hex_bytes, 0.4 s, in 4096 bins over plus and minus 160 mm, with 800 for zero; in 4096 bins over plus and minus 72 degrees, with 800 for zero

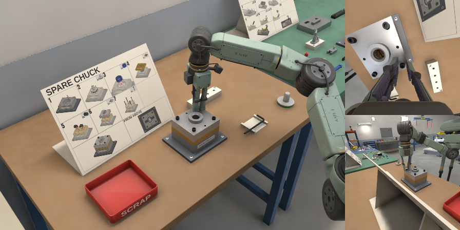R 82 763 1009, 0 100 0, -36 0 93, 21. Base. Camera 880, 0 63 78, 100 1 0

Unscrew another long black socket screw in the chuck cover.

8008008007FF7FE806FFF800800800
